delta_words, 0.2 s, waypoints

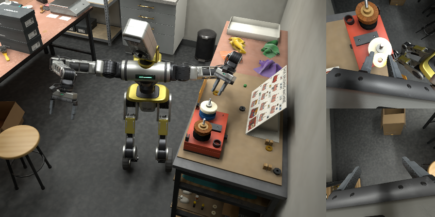R -482 1010 1045, -17 82 -55, -96 0 29, 110. L 330 983 1232, -42 82 -39, -68 0 73, 34. Base. Camera 1232, 2 67 74, 100 -3 0

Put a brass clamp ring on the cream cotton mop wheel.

R right 0 tipaway 0 L left 22 near 20 tipaway 0 close 34 B500500500
